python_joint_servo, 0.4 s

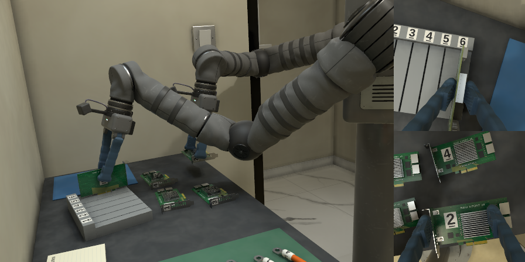R joints 78 12 -83 99 -143 103 11, 498 85 80, 17 18 -97, 67 -74 -2, 83. L joints 46 -12 14 82 14 -137 -95, 658 305 71, 21 30 -93, 81 -59 0, 11. Camera 74 974 376, 41 -88 -24, -91 -40 -8
right.servo_j([1.353, 0.208, -1.442, 1.721, -2.492, 1.798, 0.193])
right.gripper.move(0.083)
left.servo_j([0.802, -0.215, 0.241, 1.436, 0.251, -2.382, -1.662])
left.gripper.move(0.011)

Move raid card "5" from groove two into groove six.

right.gripper.move(0.070)
left.servo_j([0.795, -0.213, 0.237, 1.436, 0.251, -2.375, -1.662])
left.gripper.move(0.000)
